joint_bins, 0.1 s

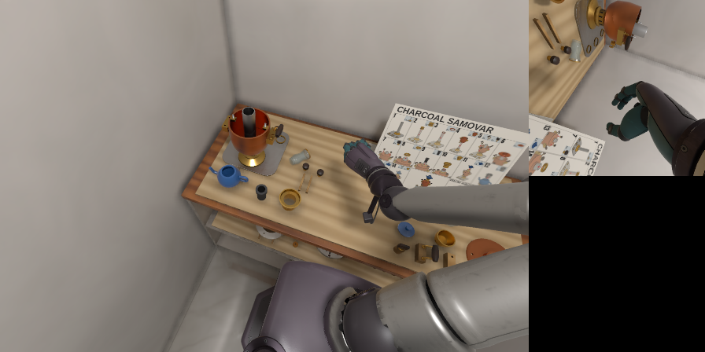R joints 48 41 47 137 -28 -44 -96, 518 52 269, 89 -19 -41, 21 98 -1, 36, tips 15 22 124, 24 72 125, 6 72 125, -10 40 66, -22 39 60. Torso joints 749. Base. Camera 5 177 859, 48 18 -86, 35 -94 0

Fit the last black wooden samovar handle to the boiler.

118 119 126 129 164 129 129 96 128 128 128 128 128 128 128 128 128 128 128 128 128 128 128 128 128 128 128
